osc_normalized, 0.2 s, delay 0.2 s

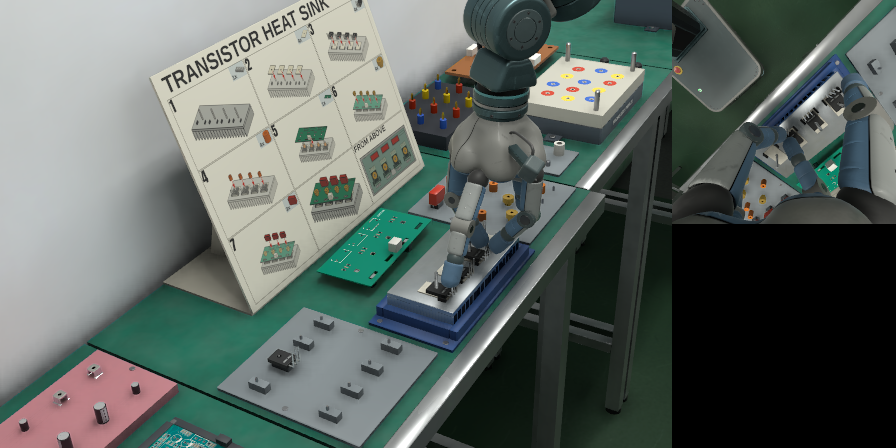R 379 228 69, 2 5 -100, 99 10 2, 1, tips 0 -9 158, 102 0 153, 0 11 157, -102 0 154. Camera -91 1048 659, 56 -65 -51, -78 -62 -6

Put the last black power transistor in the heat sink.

[0.000, 0.000, 0.000, 0.000, 0.000, 0.000, 0.95, 0.000, 0.000, 0.000, 0.073, 0.000, -0.051, 0.000, -0.010, 0.000, -0.072, 0.000, -0.046]
